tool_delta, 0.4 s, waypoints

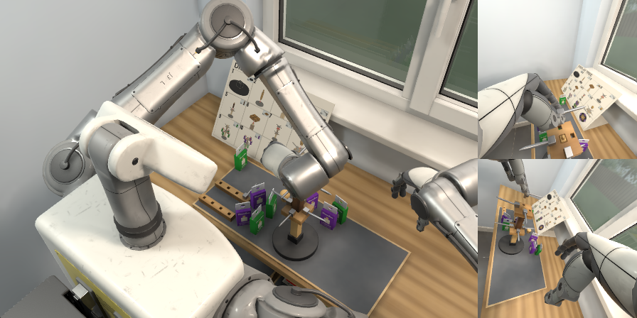R 345 839 634, 0 100 0, -18 0 98, 82, tips 11 2 134, 26 99 135, 7 100 135, -11 43 71. L 93 834 793, 35 78 52, 77 8 -63, 2, tips 16 -36 134, 17 -61 136, 7 -49 68, -11 -46 60. Base. Camera 1192, -3 72 69, 100 5 0

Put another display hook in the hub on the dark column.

R499499500500500500500t500499500i500500500m500500500r500500500 L513535529500501501498t501486496i502513495m500500500r500501500 B500500500
